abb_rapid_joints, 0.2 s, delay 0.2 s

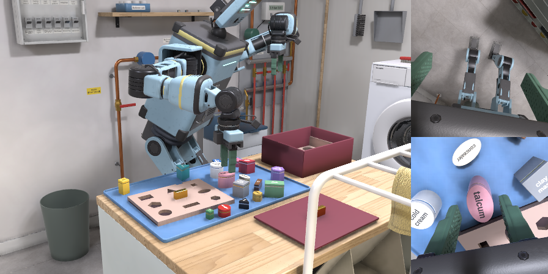R joints 111 93 -92 94 -90 85 -42, 377 -611 72, 0 0 -100, 69 -72 0, 48. L joints 139 38 -82 125 -62 97 -90, 342 128 271, 0 0 -100, 0 -100 0, 110. Torso joints 419. Base. Camera 792 -1782 535, -37 88 -29, 92 39 0
T_ROB_R: MoveAbsJ [111.5,93.2,-91.6,94.3,-90.3,84.6,-42.4], vmax, fine, tool0;
T_ROB_R: g_MoveTo 47.5;
T_ROB_L: MoveAbsJ [138.9,37.7,-82.1,124.8,-61.8,97.0,-89.8], vmax, fine, tool0;
T_ROB_L: g_MoveTo 110.0;
Set_torso [418.5];
Set_base [0.0,0.0,0.0];

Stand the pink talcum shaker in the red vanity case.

T_ROB_R: MoveAbsJ [111.1,93.3,-92.0,94.2,-90.3,83.7,-42.5], vmax, fine, tool0;
